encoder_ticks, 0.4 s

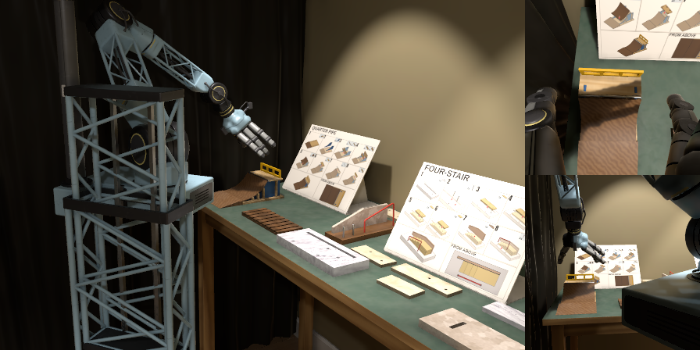R joints -63 44 -69 121 49 16 94, 720 -13 1055, 48 -39 -79, -61 -79 2, 152, tips 0 -92 176, 30 124 157, 0 91 178, -30 124 157. Torso joints 535. Camera -1328 -898 1505, 90 37 -25, 38 -92 1
1332,2547,1263,3430,2606,2233,3116,152,0,-92,176,30,124,157,0,91,178,-30,124,157,535

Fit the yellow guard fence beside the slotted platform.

1324,2553,1254,3429,2603,2240,3121,152,0,-93,176,30,124,157,0,91,178,-30,124,157,535
